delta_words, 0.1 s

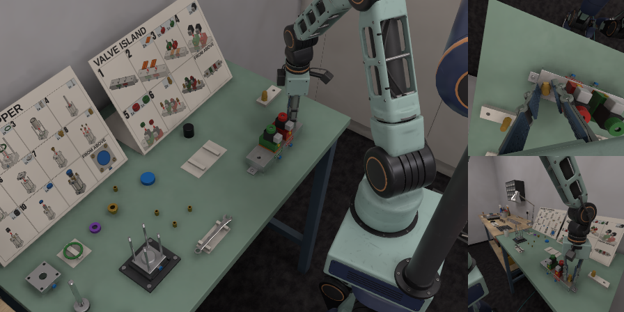R 169 1058 1086, 0 100 0, -1 0 -100, 26. Base. Camera 1115, 0 75 66, 100 0 0

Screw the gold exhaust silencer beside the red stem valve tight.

R up 1 ccw 26 B500500500
